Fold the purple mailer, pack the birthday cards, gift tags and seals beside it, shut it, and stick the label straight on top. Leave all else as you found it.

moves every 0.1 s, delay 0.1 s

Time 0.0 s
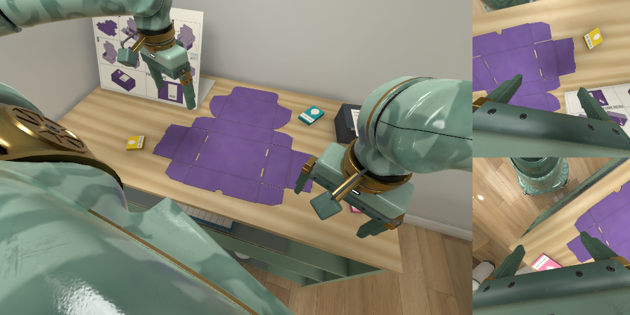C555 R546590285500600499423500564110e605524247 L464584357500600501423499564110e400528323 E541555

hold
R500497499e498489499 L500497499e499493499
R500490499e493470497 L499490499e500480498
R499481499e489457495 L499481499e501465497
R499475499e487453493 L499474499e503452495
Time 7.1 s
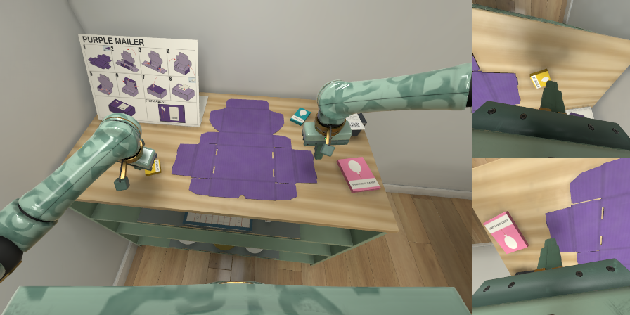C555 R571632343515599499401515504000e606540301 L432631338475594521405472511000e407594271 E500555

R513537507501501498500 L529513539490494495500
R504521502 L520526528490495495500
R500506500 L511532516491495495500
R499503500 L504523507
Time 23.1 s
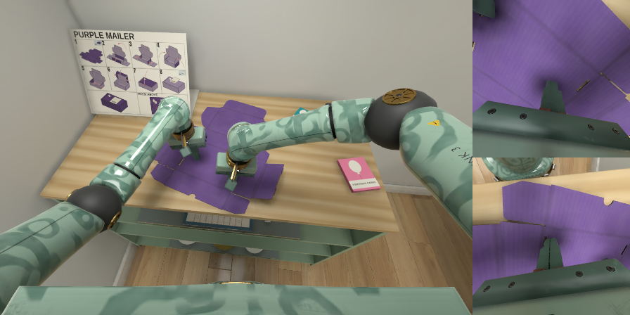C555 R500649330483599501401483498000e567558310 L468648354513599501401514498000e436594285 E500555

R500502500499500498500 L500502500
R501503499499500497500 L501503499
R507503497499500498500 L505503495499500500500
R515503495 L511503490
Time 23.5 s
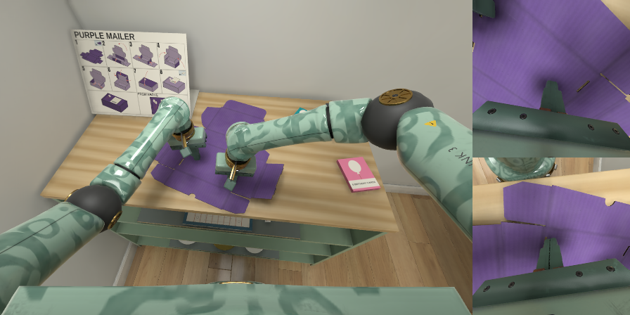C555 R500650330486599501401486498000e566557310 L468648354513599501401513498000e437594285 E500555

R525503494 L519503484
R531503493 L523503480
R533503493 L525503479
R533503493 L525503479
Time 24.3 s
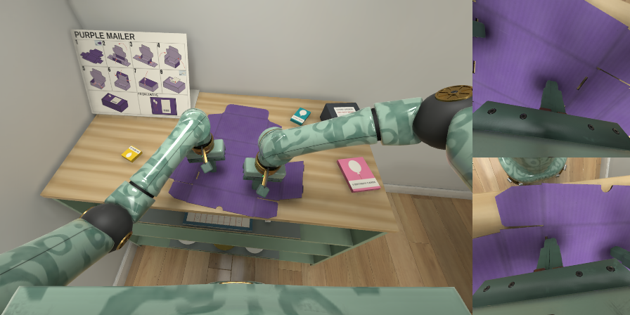C555 R524650325485599500401485498000e589554307 L487648339513599501401513498000e443601277 E500555

R530503492 L525502481
R527503493 L523502482
R523503493 L519502486
R517503494 L515502490
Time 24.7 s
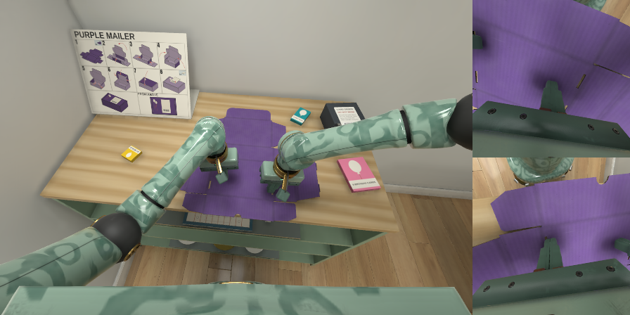C555 R534650322485599500401485498000e598552304 L495648333513599501401513498000e447603274 E500555

R510503496 L508502494
R505503498 L504502497
L501502499500500499500
R502503499500500499500 L501502499
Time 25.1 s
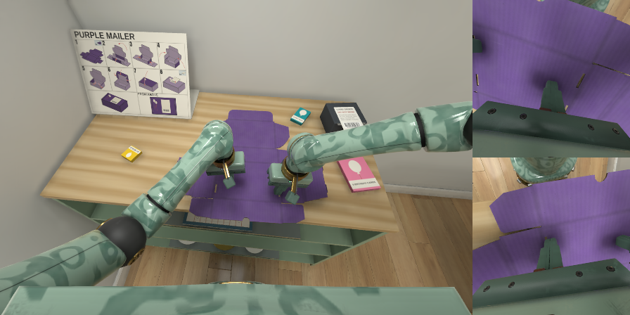C555 R537650321486599500401486498000e600552303 L498649331513599501401513498000e448604273 E500555

hold
hold
L498482499499501500500
L493464500
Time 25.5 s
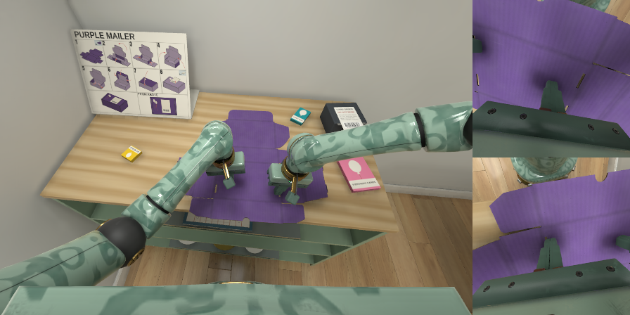C555 R537650321486599500401486498000e599552303 L498648331514599500401514498000e448604273 E500555

L477467504500502501500
R501501500 L461483505
R497490502500501499500 L452494506500502501500
R490481506500502499500 L450497506
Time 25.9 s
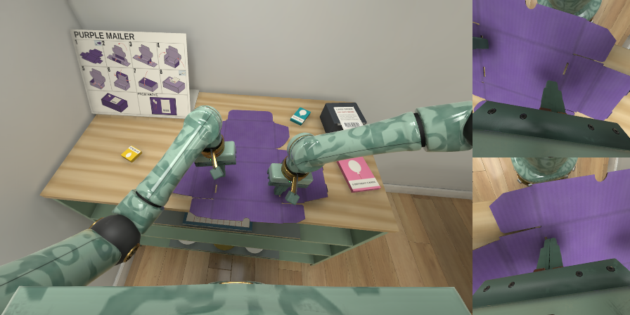C555 R537649321486599500401486499000e599551303 L486637332513599500401513500000e440604273 E500555

R480487513500503500500 L450498506500502501500
R472500518500504500500 L450499506
R469506520500503500500 L450500506500501501500
R470508518500503500500 L452502506500501501500e477497495
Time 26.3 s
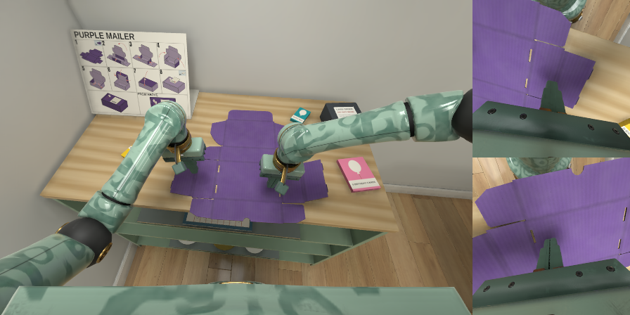C555 R526646328487599500401487503000e589551307 L462636335512599500401512503000e426602271 E500555

R482511511 L456511504500502501500e484499492
R494515504 L462521503
R500510500 L479524501500501501500
R501507500 L494523500
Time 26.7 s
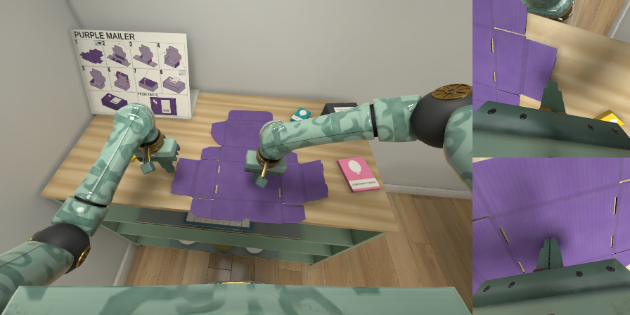C555 R521650332487599501401487505000e583555309 L447642336511599500401511505000e421603268 E500555

L502518501
L503512501
hold
hold
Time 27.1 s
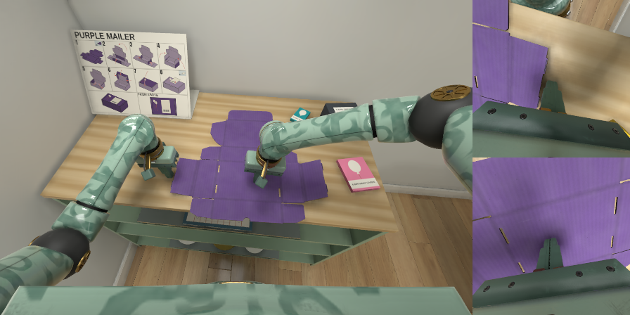C555 R521650332487599501401487505000e583555309 L447649336511599499401511505000e422604267 E500555

hold
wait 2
L501500500
hold
hold
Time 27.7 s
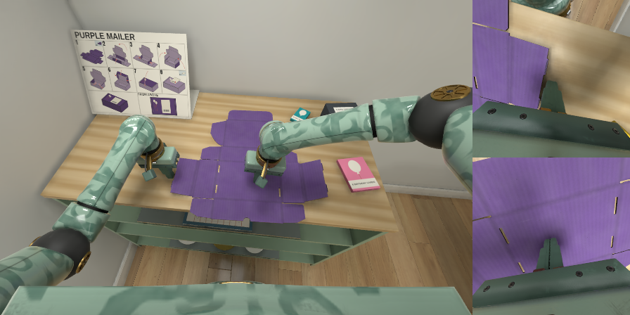C555 R521650332487599501401487505000e583555309 L448649336511599500401511505000e422604267 E500555

hold
L505500499500499499500
L510500497500499497500
L510497497499500493500
L508492499499500489500
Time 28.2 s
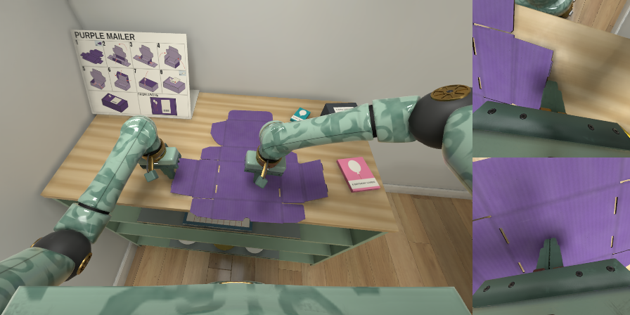C555 R521650332487599501401487505000e583555309 L450649335513599500401513504000e423604266 E500555

L511490499499500488500
L514489499499500489500
L518490499499500489500
L521492499499500489500
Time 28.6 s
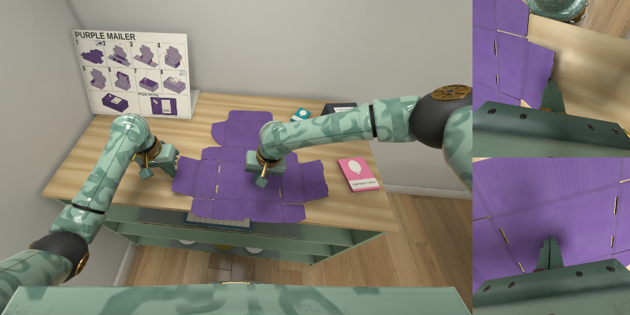C555 R522650332488599501401488505001e583555309 L454644335530595499405530504000e422604266 E500555

L523494499499500489500
L521493500499500490500e509504500
L522494499499500491500e511504500
L522498499499500493500
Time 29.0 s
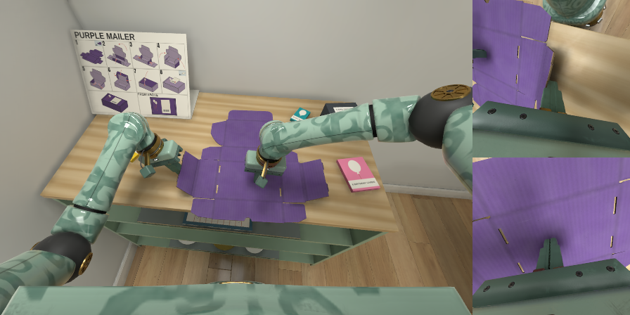C555 R522650332487599501401487505001e583555309 L462641335542591498409542504000e425605266 E500555

L515506500500500495500
L505514500
L499518500
L499516500
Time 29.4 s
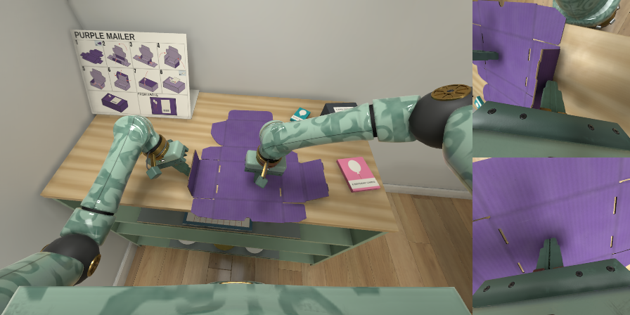C555 R522650332487599501401487505001e583555309 L465644335547588499412547504000e427606265 E500555

L502507500
L505498500
L507491500
L507487500
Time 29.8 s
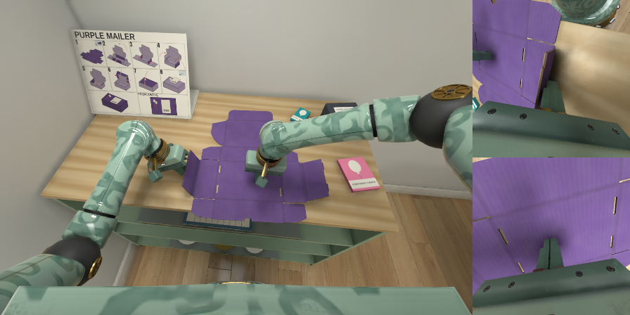C555 R522650332487599501401487505001e583555309 L466644334547588498412547504000e427606265 E500555

L510484500
L512483500e504498505
L515483500500500501500e506498506
L513485500500500504500e504497508
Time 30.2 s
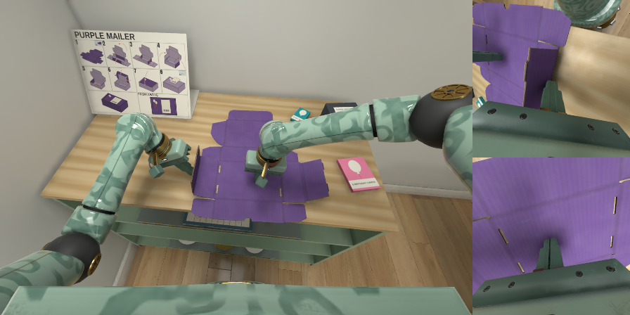C555 R522650332487599501401487505001e583555309 L469638334546589498411546504000e428605267 E500555

L492493501500500507500e494496506
L467503503501500510500e484495502
L451509506501500513500e480494500
R501504501 L449511511501500515500e484492505
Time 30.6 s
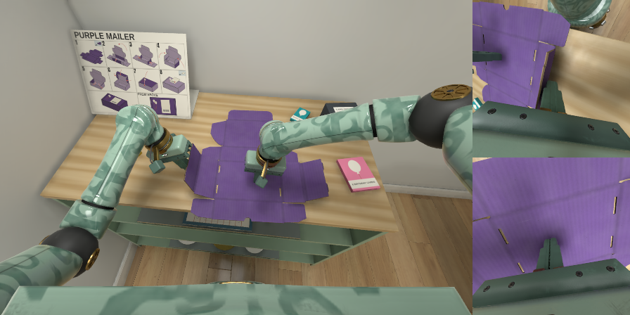C555 R522650332487599501401487505001e583555309 L459637335532595499405532504000e423603268 E500555

R508490511500500499500 L467508529501500515500e501488522
R518476524500500498500 L487504546501501515500
R528478535500500497500 L503502554501500514500
R533489539500500496500 L513502551501500513500
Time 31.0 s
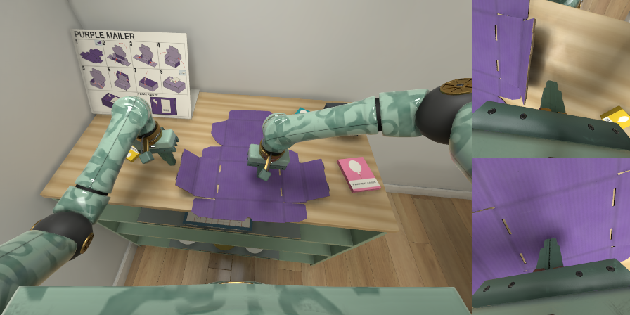C555 R527644338489599501401489505000e586550308 L450640348514599499401514504000e428595282 E500555

R536497539500500496500 L524506533502500511500
R539500535500500496500 L532510515502500508500
R546502521500500496500 L531513501502500504500
R551504508500500496500e520499493 L523511495
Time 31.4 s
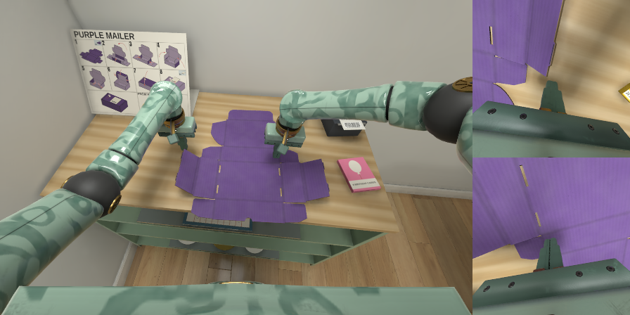C555 R542643354495600500400495505000e588552307 L461643360501600499400501504000e440588291 E500555

R553510499500500496500e524499491 L513507495
R547514495500499496500 L504503498
R528516494500499495500 L501506499500500503500
R507512497500500493500 L502509498500500506500
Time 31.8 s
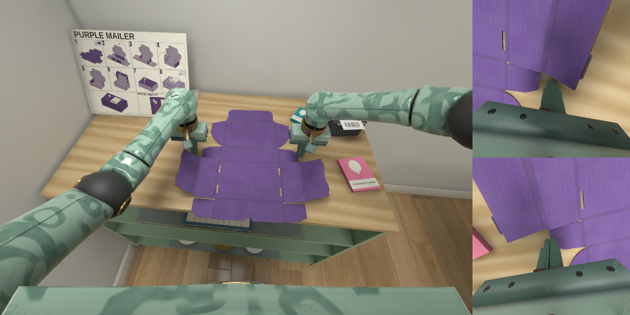C555 R564648354501600500400501504000e596553304 L465647359498600500400498504000e442589290 E500555

R495509498500501491500 L504509498501500508500
R492506499500500491500 L505506499501500509500
R491502500500500492500 L508502499501500508500
R488501500499500494500 L512500499500501506500
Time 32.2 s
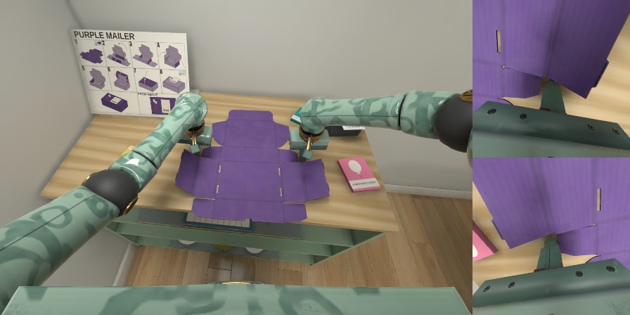C555 R562650354515599500401515504000e589554307 L467649359486599501401486504000e447588292 E500555

R490497500 L510496499
R494492500500500501500 L506491499500500499500
R493484500501500504500 L507484499500500496500
R490480500501500506500 L509481498500500494500
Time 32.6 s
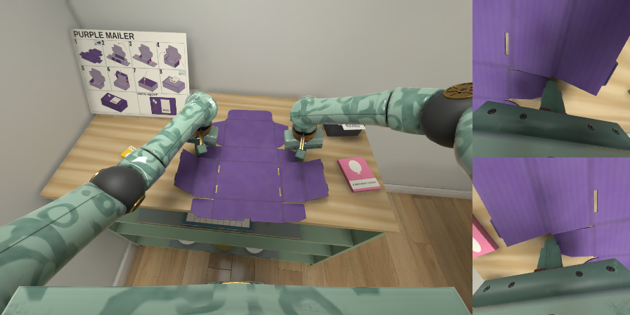C555 R561647354517599499401517504000e588552307 L468645358484599501401484504000e448588292 E500555

R486480500501500509500 L513481498499500490500
R487484500501500512500 L512485499499500488500
R499495499500500513500 L500495500499501488500
R512508499500500511500 L488508500499501489500
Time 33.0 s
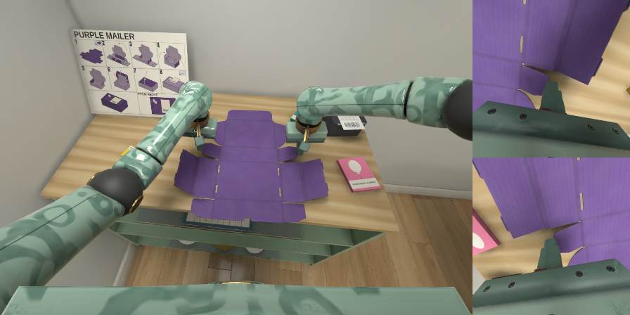C555 R558641354505600500400505504000e595549306 L471639359495600501400495504000e446589291 E500555

R514521499501501509500 L486521500499500491500
R507526499501501506500 L492527500500500494500
R503519499500500503500 L496519500
hold
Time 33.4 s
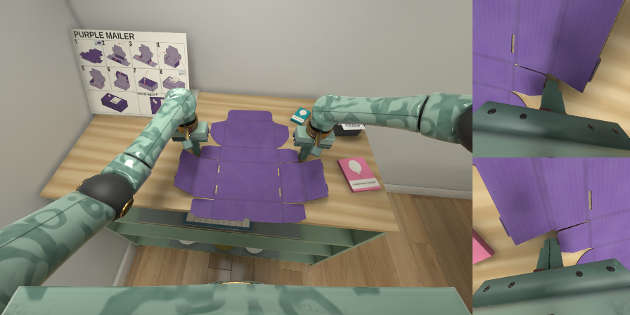C555 R562650353494600500400494505000e598556302 L467648358506600499400506504000e442591289 E500555

R500500500 L500500499
hold
hold
hold
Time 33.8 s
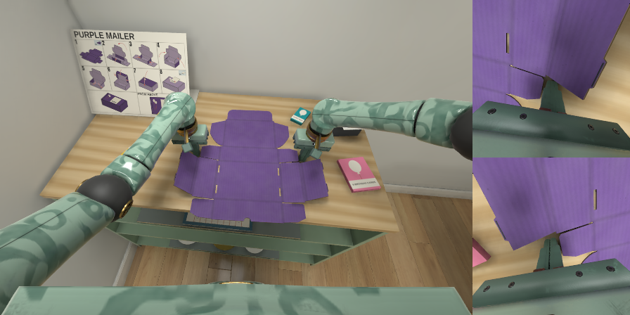C555 R562650353494600500400494505000e598556302 L467649358506600500400506505000e442591289 E500555

L500499499500500499500
R500499499
hold
hold
hold
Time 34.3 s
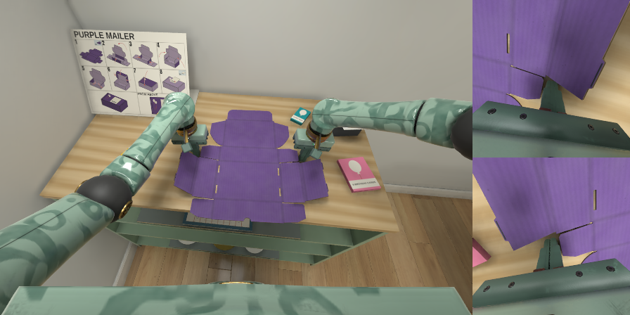C555 R562650353494600500400494505000e598556302 L467649358507600500400507505000e441591289 E500555

R495499501501499503500 L504500499500499497500
R491499502501499507500 L509499498500499494500
R491495501502499510500e508500495 L510495498501500490500
R492490500504500512500 L509490499503500488500
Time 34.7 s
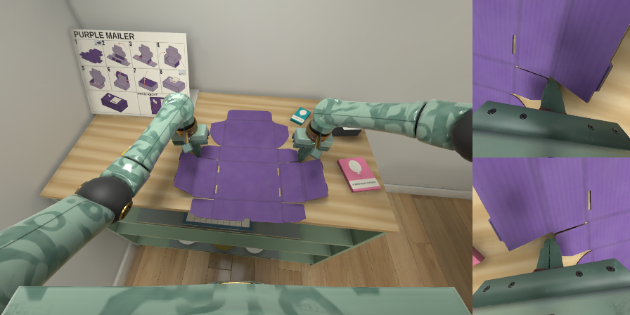C555 R560650354486599501401485504000e600557301 L469648358515599500401515504000e441592288 E500555

R488486500506500512500 L511487499504500488500
R486486499506499511500 L513487499504501489500
R483488500506498510500 L517488499505501489500
R480491500506499509500 L520490499506501490500
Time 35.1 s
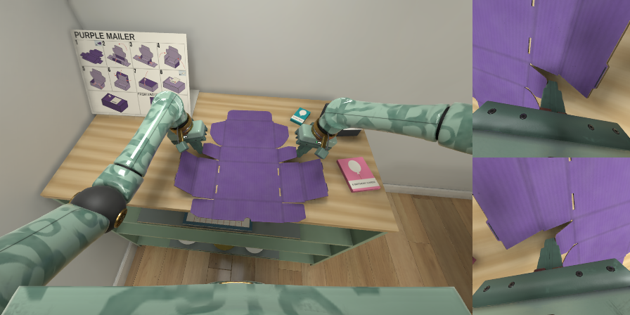C555 R554644354469594511405468500000e607556298 L475642358533594508405532506000e438595284 E500555

R480490501507499507500 L519490499507501492500
R480489500507499503500 L520489498506501496500
R472493500504501496500 L528493497504499504500
R464499501501502490500 L536499498502498510500
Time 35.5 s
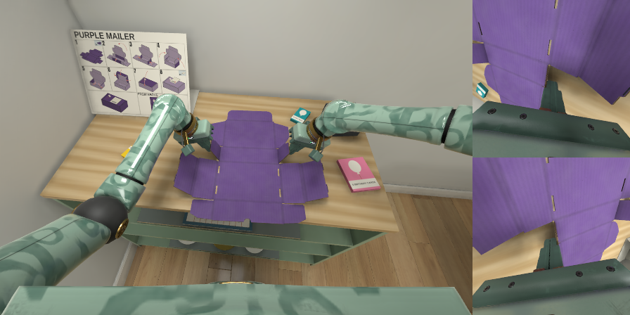C555 R545640355467593518406467498000e606555299 L483639358535593515406534509000e441598282 E500555

R464508501500502489500e460495524 L535509498501498511500
R471516501500502491500 L528516498501499509500
R481518500500501494500 L518518498501499506500
R491517499 L508516499
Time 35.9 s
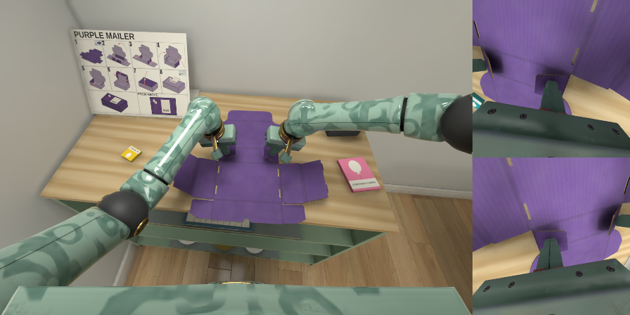C555 R533647355481596518402480500000e591555306 L496646357521596516402520507000e451596284 E500555

R497510500 L503510499500500500500
R501501500500500500500 L499500499500500500500
R508483499500500497500 L492483500500500503500
R517465498499501493500 L483466500500499507500
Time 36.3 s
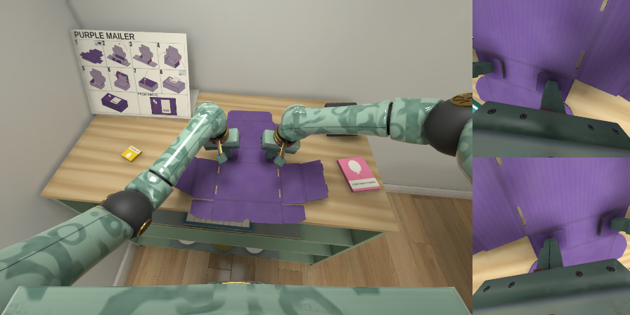C555 R534646355482597518402482500000e591554306 L495644357519597516402518507000e451596283 E500555

R525460490498501493500 L476460493499499507500
R527466480497501495500 L471466483497499505500
R522482466496501497500e525478490 L474482469496500504500e488514483
R515497455495500497500 L481497457496500503500e489520473
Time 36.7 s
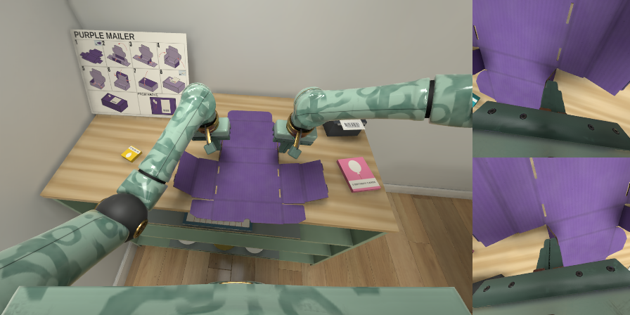C555 R543633347490598515401489502000e601543303 L485631350512598514401511505000e447599280 E500555

R511505449495500497500 L484505451495500503500e493523467
R510507448495500497500 L485507450495500504500
R510507449495500497500 L485507450496499504500
R510508449496500497500 L484508451496499504500e482514468
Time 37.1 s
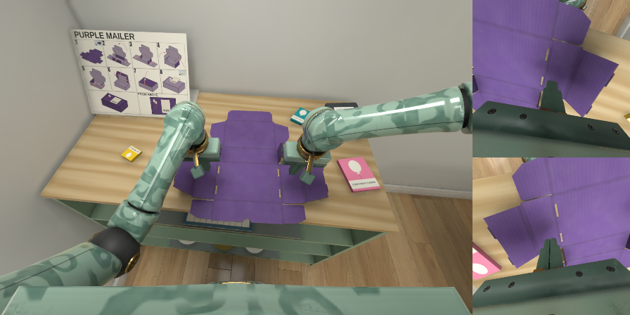C555 R548635326494599508400494503000e608541299 L479634329507599509400507504000e445608264 E500555

R513511450496500497500 L481511452495500504500e460507478
R517515456495500497500e518515485 L476515457495500504500e448500485
R526521468495501497500e520520481 L469522469495500503500e448495488
R533526480496501497500e518517482 L466527482495500503500e461495486
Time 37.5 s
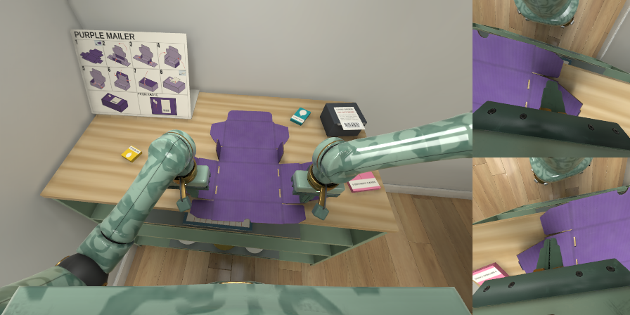C555 R556642307499600502400499504000e615547293 L469640312502600503400502503000e426609256 E500555

R522524491497500495500e505516492 L477524492497500505500
R506518497498500493500e493518502 L493519497499500507500
R496511500499500492500 L503512499500500508500
R493506500500500492500 L505506500500500509500
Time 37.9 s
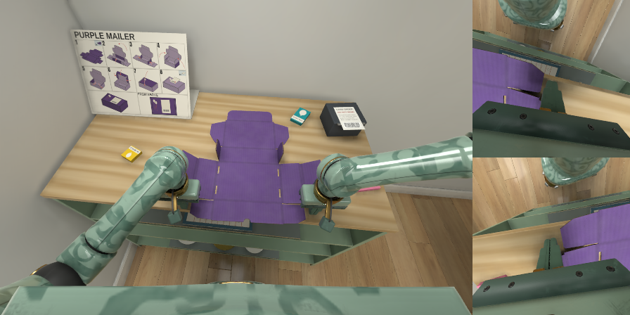C555 R561650305508600499400508504000e614553293 L464649310492600500400492503000e424610254 E500555

R491502500500500492500 L508502499500500508500
R489500500500500493500 L510499499501500507500
R490496500500500497500 L507494500501500503500e507500506
R494491500500500501500 L504489500500500499500e497498507
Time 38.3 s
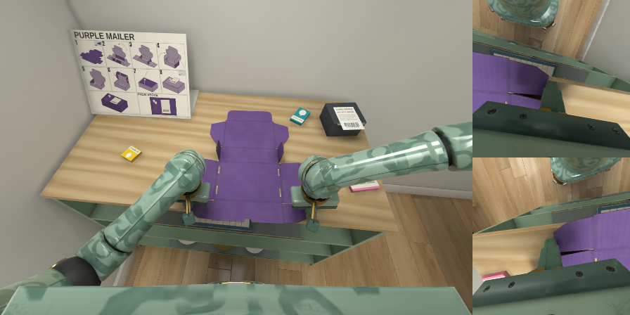C555 R559649305518598499402518504000e607554298 L467648310482598501402482503000e429610256 E500555

R493485500500500504500 L506484499500500495500e491495510
R492481500500500506500 L509481498499500493500e487491514
R488480500501500510500 L513480498499500491500e485490515
R489483501501500512500 L511484498499500489500e484491510
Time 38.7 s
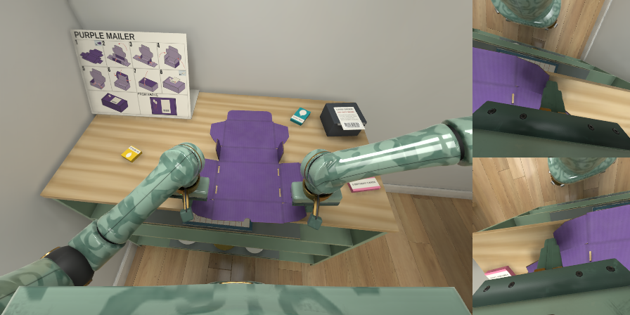C555 R557643305512599500401512504000e611550297 L469641310489599501401489503000e424607262 E500555

R501494500501500512500 L499495499499500488500e481496496
R513507500501500511500 L487507500499500488500e482502481
R514520499500500509500 L486520500500500491500
R508527499500500506500 L492527500500500494500
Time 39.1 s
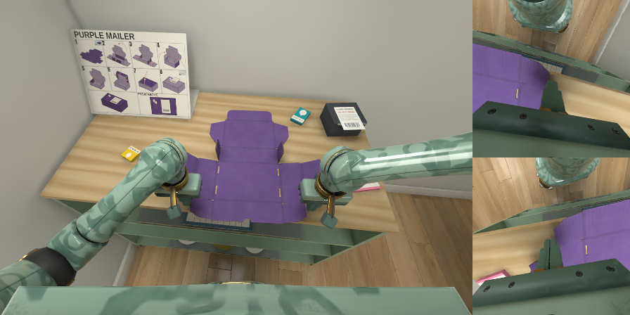C555 R559645305496600500400496504000e620551288 L466644310504600500400504503000e418607256 E500555

R502519499500500503500 L497519500
R500507500 L499507500
hold
hold
